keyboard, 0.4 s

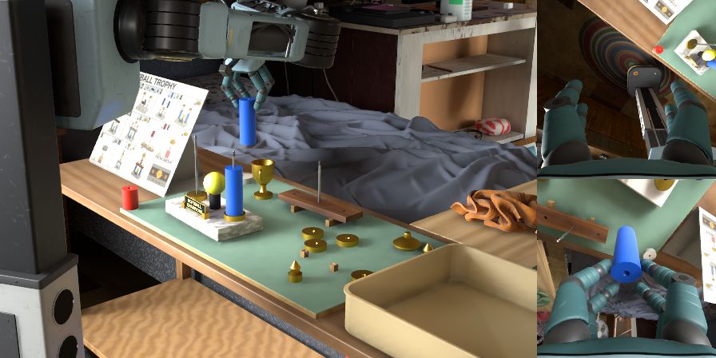R -41 391 1752, 14 95 27, -89 0 46, 32, tips 19 -25 131, 19 24 131, -19 19 131, -19 -19 131. L -489 210 1751, 0 100 0, 95 0 -32, 112, tips 19 66 131, 19 -66 131, -19 -66 131, -19 66 131. Base. Camera 654, 0 31 95, 100 0 0

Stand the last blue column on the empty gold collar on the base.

R> a75 r25 s18 q2 x16 thumb 0 4 -1 index 0 -7 -2 middle 0 -6 -2 ring 0 6 -2
